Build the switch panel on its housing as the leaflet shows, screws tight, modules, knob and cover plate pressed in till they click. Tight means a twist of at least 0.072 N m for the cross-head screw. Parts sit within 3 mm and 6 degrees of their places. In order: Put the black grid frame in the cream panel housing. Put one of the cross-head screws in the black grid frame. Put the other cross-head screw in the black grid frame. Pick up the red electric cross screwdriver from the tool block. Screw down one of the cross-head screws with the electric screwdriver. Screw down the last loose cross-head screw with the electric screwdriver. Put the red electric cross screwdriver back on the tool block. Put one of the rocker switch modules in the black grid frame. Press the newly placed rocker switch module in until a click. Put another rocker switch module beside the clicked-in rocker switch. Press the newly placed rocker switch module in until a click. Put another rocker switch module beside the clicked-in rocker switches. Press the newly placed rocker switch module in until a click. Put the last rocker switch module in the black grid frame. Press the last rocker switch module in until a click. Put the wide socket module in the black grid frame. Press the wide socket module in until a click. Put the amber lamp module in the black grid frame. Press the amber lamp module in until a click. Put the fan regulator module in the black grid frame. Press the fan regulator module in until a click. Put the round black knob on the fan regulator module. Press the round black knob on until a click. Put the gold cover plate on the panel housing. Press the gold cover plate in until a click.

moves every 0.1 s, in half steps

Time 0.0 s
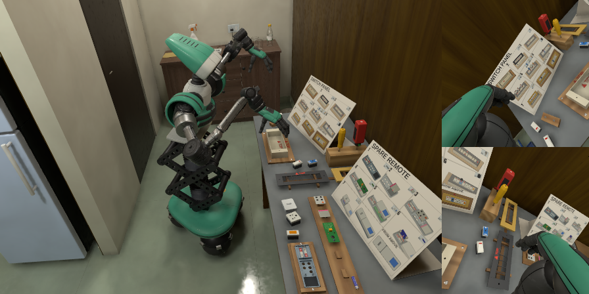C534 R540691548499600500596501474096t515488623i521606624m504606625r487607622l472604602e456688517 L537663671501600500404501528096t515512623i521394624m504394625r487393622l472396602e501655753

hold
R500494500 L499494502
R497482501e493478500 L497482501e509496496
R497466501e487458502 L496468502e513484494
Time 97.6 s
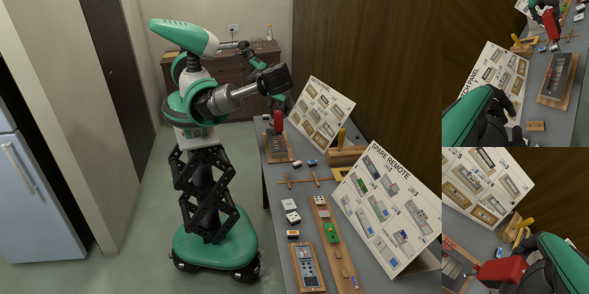C534 R550686576499597476600501501035t519518624i522569625m507568625r490543555l478542551e539610508 L536677666500600500423500564007t517469606i518437608m507457574r490460566l479461560e438636706

hold
hold
hold
R499496502
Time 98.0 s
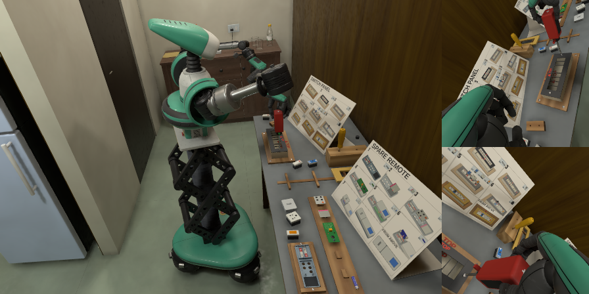C534 R550686576499597476600501501035t519518624i522569625m507568625r490543555l478542551e539610507 L536677666500600500423500564007t517469606i518437608m507457574r490460566l479461560e438636706

R495494504
hold
hold
hold
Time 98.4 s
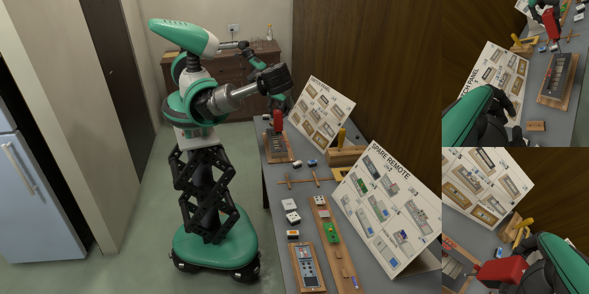C534 R550686577499597476600501501035t519518624i522569625m507568625r490543555l478542551e539610508 L536677666500600500423500564007t517469606i518437608m507457574r490460566l479461560e438636706

hold
R498500499
R498502499
R498504499
R500506500
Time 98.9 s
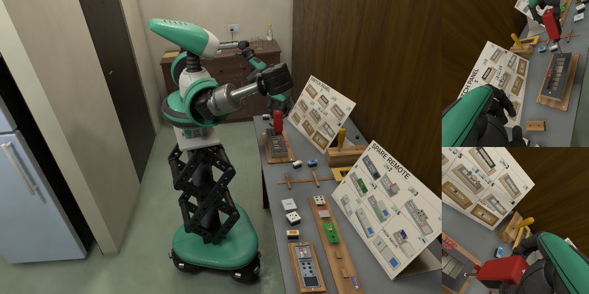C534 R549687577499597476600501501035t519518624i522569625m507568625r490543555l478542551e539610508 L536677666500600500423500564007t517469606i518437608m507457574r490460566l479461560e438636706

R500506500
hold
hold
R500498500
R500494500
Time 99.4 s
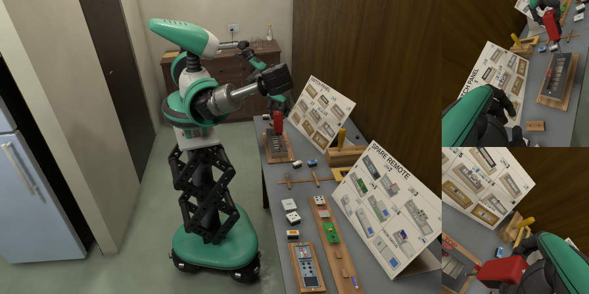C534 R550687577499597476600501501035t519518624i522569625m507568625r490543555l478542551e539611508 L536677666500600500423500564007t517469606i518437608m507457574r490460566l479461560e438636706

R500490500
R500488500
R499490502
R496494502
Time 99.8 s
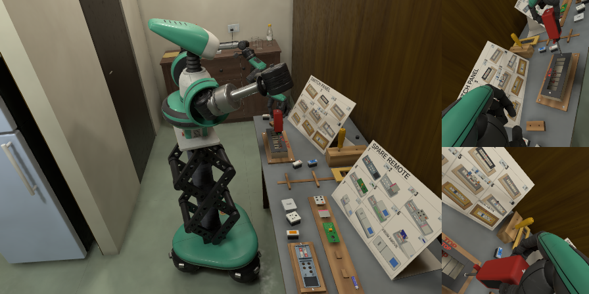C534 R550686577499597476600501501035t519518624i522569625m507568625r490543555l478542551e539610508 L536677666500600500423500564007t517469606i518437608m507457574r490460566l479461560e438636706

hold
hold
Rt500536489m499485495
hold
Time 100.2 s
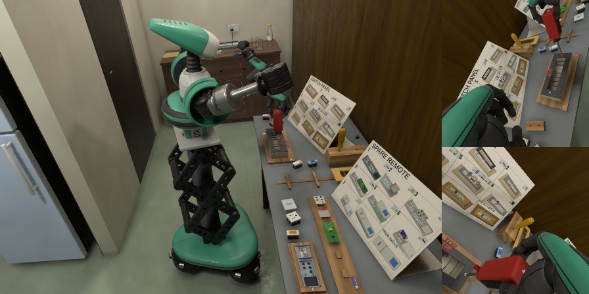C534 R549686577499597476600501501035t519518624i522569625m506568625r490543555l478542551e539610508 L536677666500600500423500564007t517469606i518437608m507457574r490460566l479461560e438636706

hold
R500498500
R500500500
R500504500
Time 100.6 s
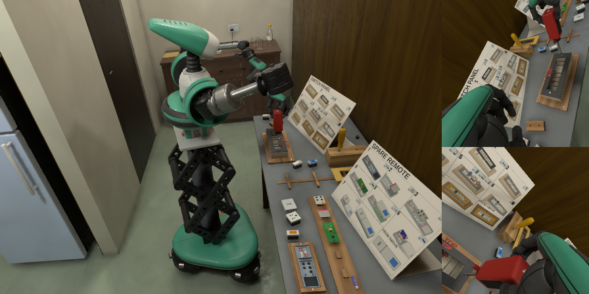C534 R549686577499597476600501501036t518518624i522569625m506569625r490543555l478542551e539610508 L536677666500600500423500564007t517469606i518437608m507457574r490460566l479461560e438636706

R499504502
R499504502
R500504500
hold
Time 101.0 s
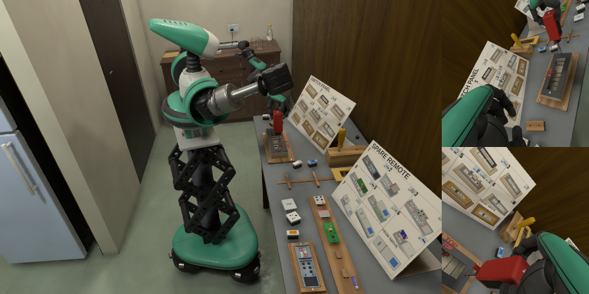C534 R549688577499597476600501501036t518518624i522569625m506569625r490543555l478542551e539611509 L536677666500600500423500564007t517469606i518437608m507457574r490460566l479461560e438636706

hold
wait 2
R500494500
R500490500
R500488500
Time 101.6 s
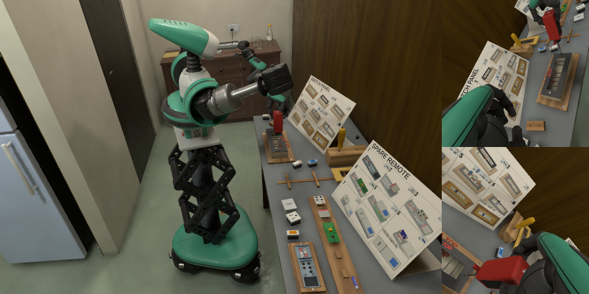C534 R549687577499597476600501501036t518518624i522569625m506569625r490543555l478542551e539611509 L536677666500600500423500564007t517469606i518437608m507457574r490460566l479461560e438636706

R498488499
R499490497
R501494494
hold
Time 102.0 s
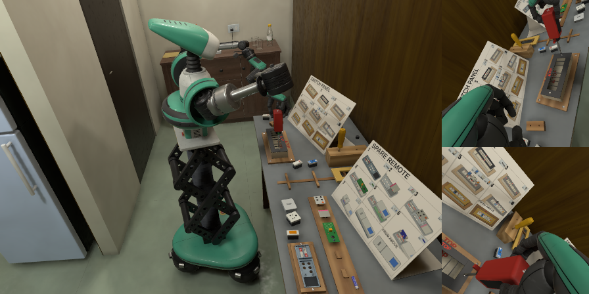C534 R550686576499597476600501501036t518518624i522569625m506569625r490543555l478542551e539610507 L536677666500600500423500564007t517469606i518437608m507457574r490460566l479461560e438636706

Rm500484493
hold
hold
L510504487502514497500
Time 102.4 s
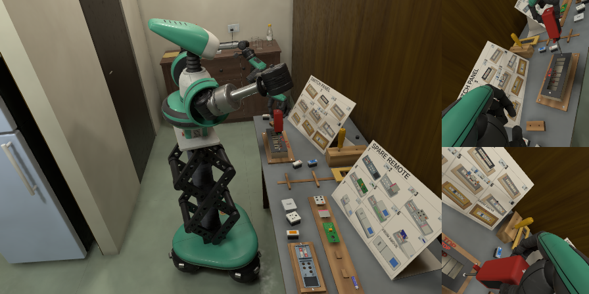C534 R550686576499597476600501501036t518518624i523569625m507568625r490543555l478542551e539610507 L536677666500600500423500564007t517469606i518437608m507457574r490460566l479461560e438636706

L523510474506528494500
L538516462509540494500
Re500502500 L542516458511546493500e572480498
L546518453512550491500
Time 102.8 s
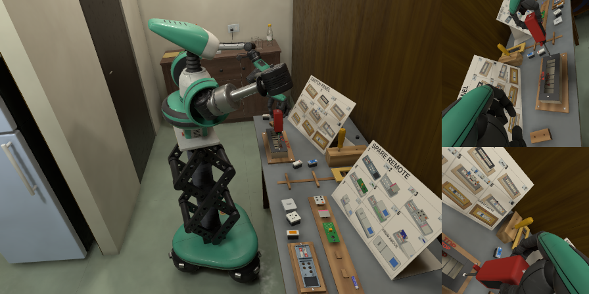C534 R550686576499597476600501501036t518518624i523569625m507568625r490543555l478542551e539610507 L542680659504600505441499581007t517469606i518437608m507457574r490460566l479461560e449633706

L546518453514552490500
L546520453511552490500
L546520453511552490500
L546520453511552490500
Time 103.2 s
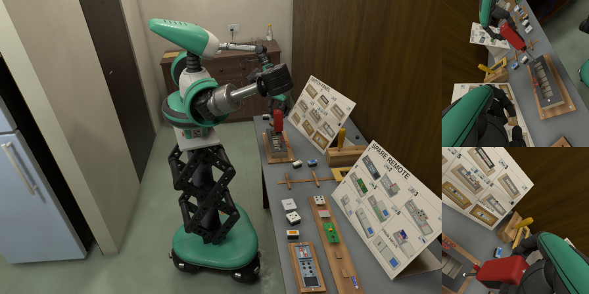C534 R550686576499597476600501501036t518518624i523569625m507568625r490543555l478542551e539610507 L552684649514599510474494596007t517469606i518437608m507457574r490460566l479461560e466632703

L546520453514552490500
Rt502536488i499482495m499484494 L546520453514552490500e580498462
L546520453512552491500e575500459
L546518453511552490500e576502453
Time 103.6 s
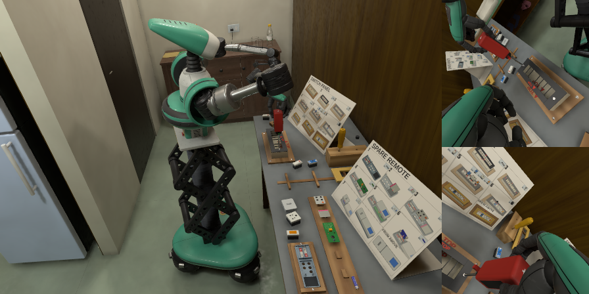C534 R550686576500597476600501501036t518518624i524569625m507569625r490543555l478542551e539610507 L562688640524596512511485598007t517469606i518437608m507457574r490460566l479461560e482632695

L546522453511552490500e571506450
R500496500 L546520456514552490500
L546518456514552490500
L545520455512552491500
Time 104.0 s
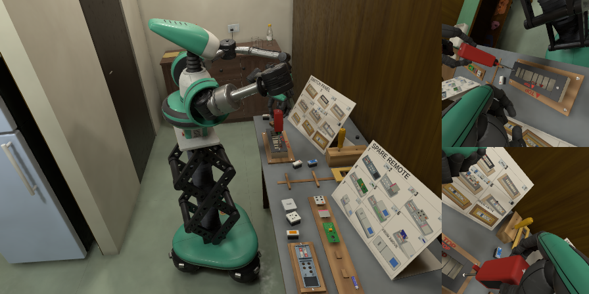C534 R550686576499597476600501501036t518518624i524569625m507569625r490543555l478542551e539610507 L572693630535593509544475586007t517469606i518437608m507457574r490460566l479461560e496633684

L546520453512552491500
L547520454514552490500
L547518454514552490500e547504424
L546518456512552491500e544504417
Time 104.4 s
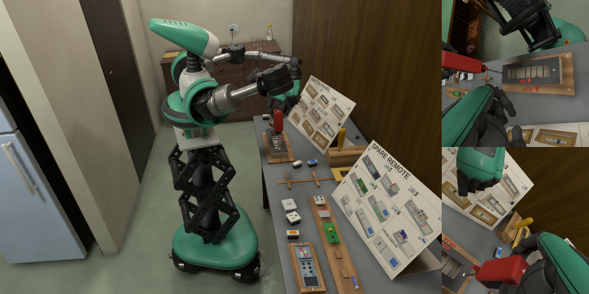C534 R550686576499597476600501501036t518518624i524569625m507569625r490543555l478542551e539610507 L582697620543590502570465562007t517469606i518437608m507457574r490460566l479461560e508636669

L546518456512552491500e538508413
L545520457512552491500e535514406
L544518459511548490500
L538514465511540490500
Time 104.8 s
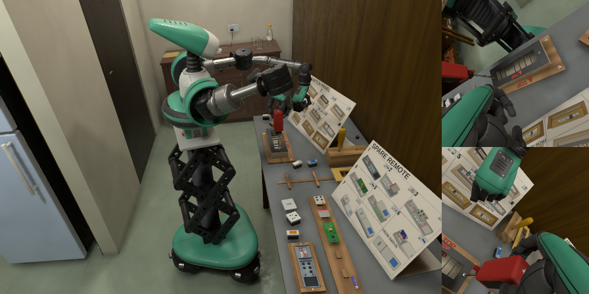C534 R550686576499597476600501501036t518518624i524569625m507569625r490543555l478542551e539610507 L592701611547588493585457530007t517469606i518437608m507457574r490460566l479461560e516638650

Rt503536488i497481494 L529510473509532494500
L516504486505518496500
hold
hold
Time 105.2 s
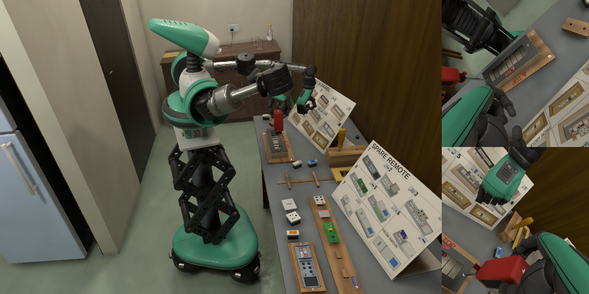C534 R550686576499597476600501501035t520518624i522569625m507568625r490543555l478542551e539610507 L596702607548587489587453516007t517469606i518437608m507457574r490460566l479461560e517640640

hold
hold
hold
hold
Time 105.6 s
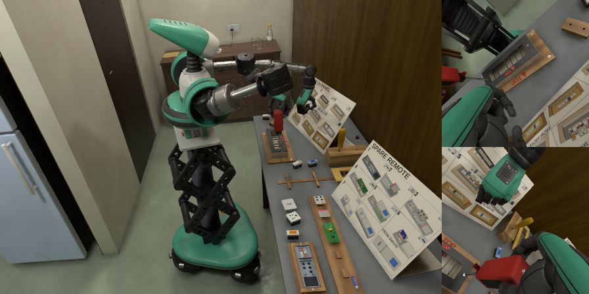C534 R550686576499597476600501501035t520518624i522569625m507568625r490543555l478542551e539610507 L596702607549587489587453516007t517469606i518437608m507457574r490460566l479461560e517640640

L498498499
hold
L500498500
hold
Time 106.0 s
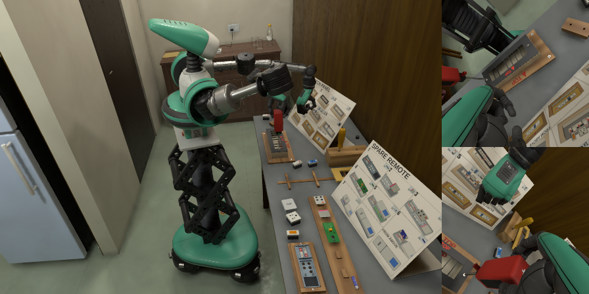C534 R550686576499597476600501501035t520518624i522569625m507568625r490543555l478542551e539610507 L596702607549587489587453516007t517469606i518437608m507457574r490460566l479461560e517640640

Rt500536488m499484493
R499498497
R500500496
R500502496
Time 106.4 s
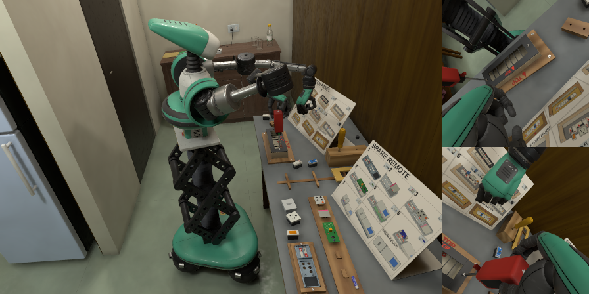C534 R550686576499597476600501501035t519518624i522569625m506568625r490543555l478542551e539611507 L596702607549587489587453516007t517469606i518437608m507457574r490460566l479461560e517640640

hold
R498502499
R499502502
R499504502
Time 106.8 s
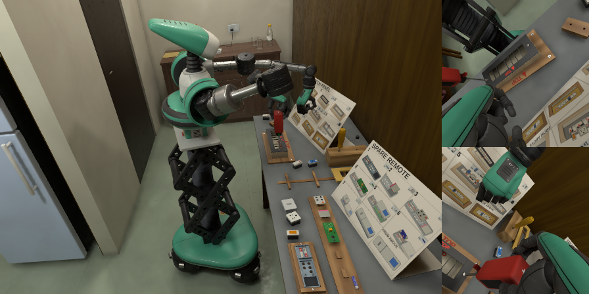C534 R550687575499597476600501501035t519518624i522569625m506568625r490543555l478542551e539611507 L596702607549587489587453516007t517469606i518437608m507457574r490460566l479461560e517640640

R500502500
hold
hold
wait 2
R499502502t500541485i499479493m499481492
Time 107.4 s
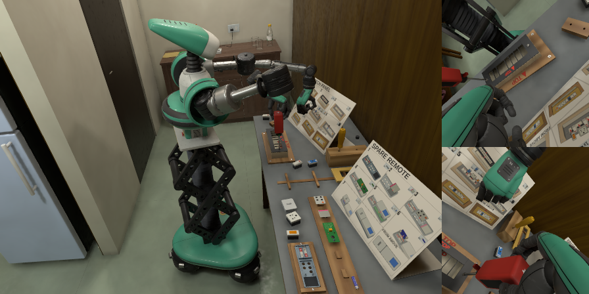C534 R550687575499597476600501501035t519518624i522569625m506568625r490543555l478542551e539611507 L596702607549587489587453516007t517469606i518437608m507457574r490460566l479461560e517640640

R499504502t501545482i498476492m499479490
R498506499t501546481
R498508499m499478490
hold
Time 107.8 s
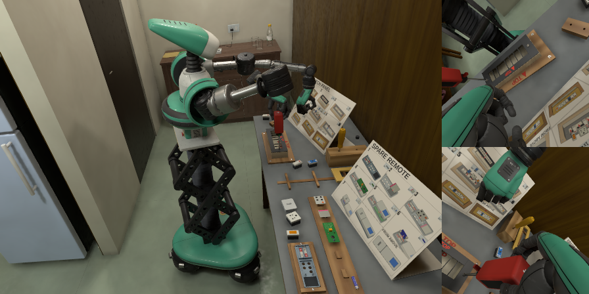C534 R550688576500597476600500501035t517518624i522569625m506568625r490543555l478542551e539611507 L596702607549587489587453516007t517469606i518437608m507457574r490460566l479461560e517640640

hold
hold
R499508497
hold
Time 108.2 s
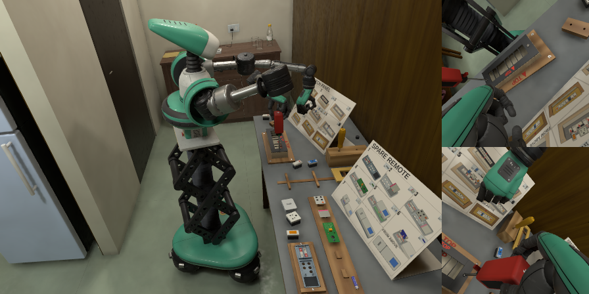C534 R550688576500597476600500501035t517518624i522569625m506568625r490543555l478542551e539611507 L596702607549587489587453516007t517469606i518437608m507457574r490460566l479461560e517640640

hold
hold
Rt504547481
hold
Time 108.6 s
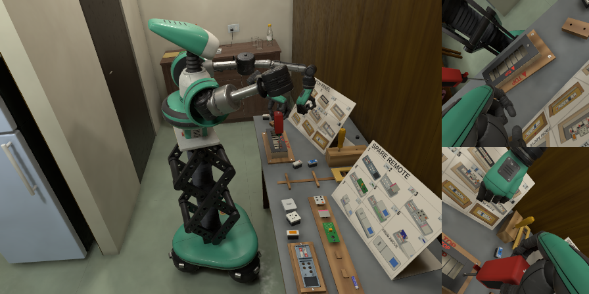C534 R550688575500597476600500501035t517518624i522569625m506568625r490543555l478542551e539611507 L596702607549587489587453516007t517469606i518437608m507457574r490460566l479461560e517640640

hold
hold
hold
R500508500
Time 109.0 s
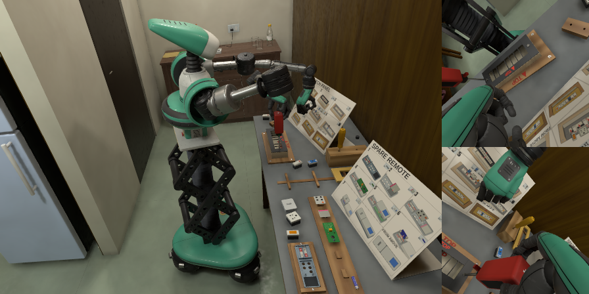C534 R550688575500597476600500501035t517518624i522569625m506568625r490543555l478542551e539611507 L596702607549587489587453516007t517469606i518437608m507457574r490460566l479461560e517640640

hold
R498508499
hold
R499508497
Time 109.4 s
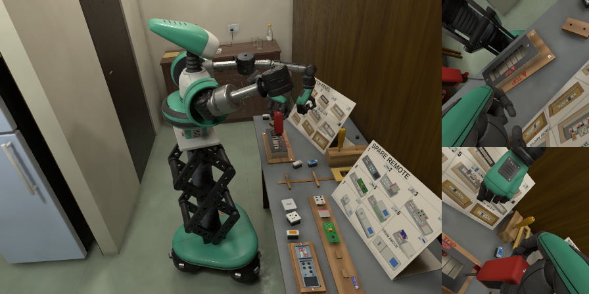C534 R550688576500597476600500501035t517518624i522569625m506568625r490543555l478542551e539612507 L596702607549587489587453516007t517469606i518437608m507457574r490460566l479461560e517640640

hold
hold
hold
hold
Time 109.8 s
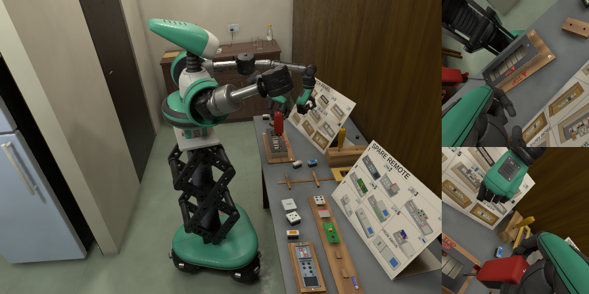C534 R550688575500597476600500501035t517518624i522569625m506568625r490543555l478542551e539612507 L596702607549587489587453516007t517469606i518437608m507457574r490460566l479461560e517640640

hold
hold
hold
R499508497
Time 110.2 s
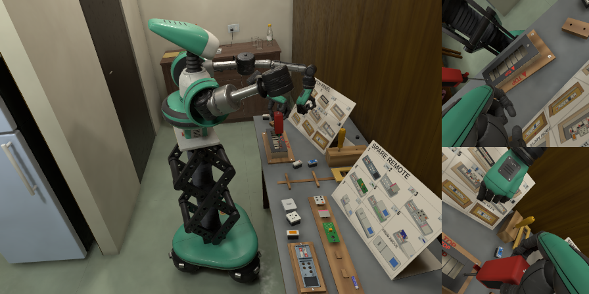C534 R550688575500597476600500501035t517518624i522569625m506568625r490543555l478542551e539612507 L596702607549587489587453516007t517469606i518437608m507457574r490460566l479461560e517640640

hold
hold
hold
R500508500
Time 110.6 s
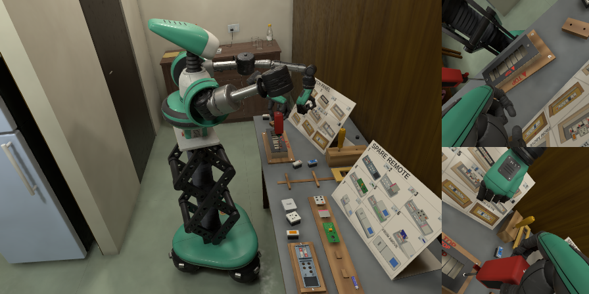C534 R550688575500597476600500501035t517518624i522569625m506568625r490543555l478542551e539612507 L596702607549587489587453516007t517469606i518437608m507457574r490460566l479461560e517640640

hold
hold
hold
hold
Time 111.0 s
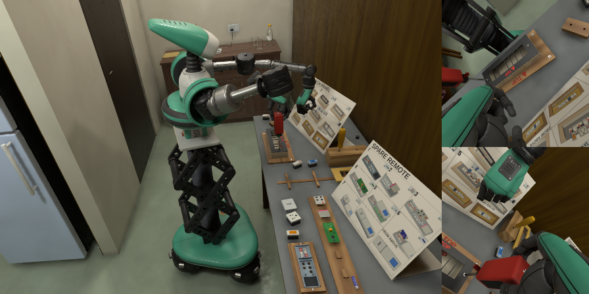C534 R550689575500597476600501501035t517518624i522569625m506568625r490543555l478542551e539612507 L596702607549587489587453516007t517469606i518437608m507457574r490460566l479461560e517640640

hold
Rt505547480i499477492
R499508497
hold
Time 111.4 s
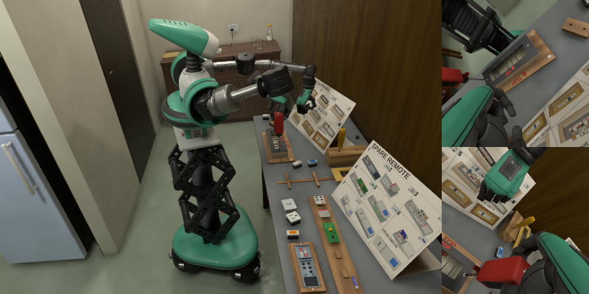C534 R550689575500597476600500501035t516518624i523568625m507569625r490543555l478542551e539612507 L596702607549587489587453516007t517469606i518437608m507457574r490460566l479461560e517640640

hold
Rt510547480
R499506497499502502500
Rt515548480i497480494
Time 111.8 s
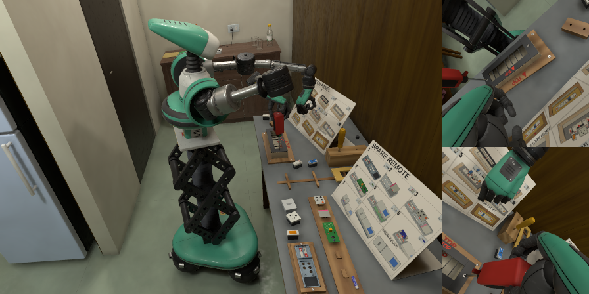C534 R550689576501597476600499503035t509517624i524566624m508569625r490543555l478542551e539612507 L596702607549587489587453516007t517469606i518437608m507457574r490460566l479461560e517640640

hold
R499506494t518549479i497481494
hold
Rt519549479m497476490
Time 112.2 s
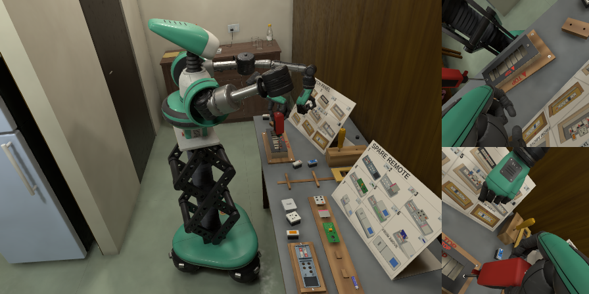C534 R550689576502597477600499503035t509518624i524566625m508569625r490543555l478542551e539612507 L596702607549587489587453516007t517469606i518437608m507457574r490460566l479461560e517640640

hold
Rt520549478
hold
hold
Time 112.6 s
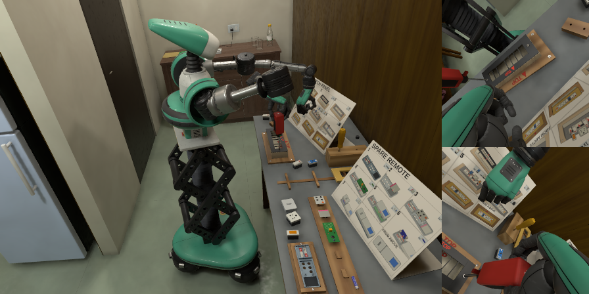C534 R550689575502597476600499504035t511517624i524566625m507569625r490543555l478542551e539612507 L596702607549587489587453516007t517469606i518437608m507457574r490460566l479461560e517640640

R499506497498498503500
R499504497498492503500
R499500497499488502500
R499496497499486502500t517549478i497479492
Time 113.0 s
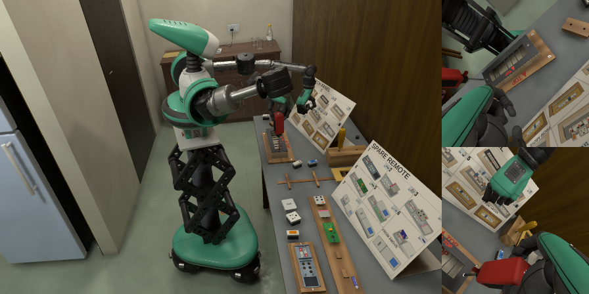C534 R550689575503597476599500511035t514517624i523567625m507569625r490543555l478542551e539612505 L596702607549587489587453516007t517469606i518437608m507457574r490460566l479461560e517640640

R501492498499484502500
R500490500499484502500
R500488500500486500500
R499486502501486498500
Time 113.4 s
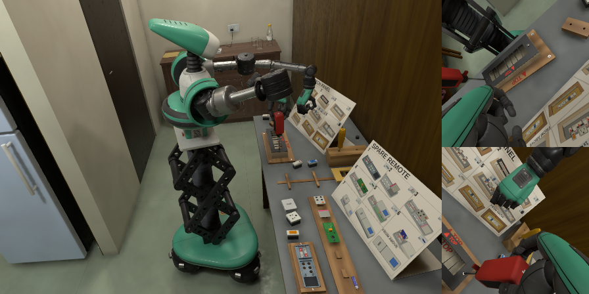C534 R550688575505597476597501525035t520518624i523568625m507568625r490543555l478542551e537612500 L596702607549587489587453516007t517469606i518437608m507457574r490460566l479461560e517640640

R501486503501488498500
R501484503500490500500
hold
R501486503501500498500t498547481m499480490
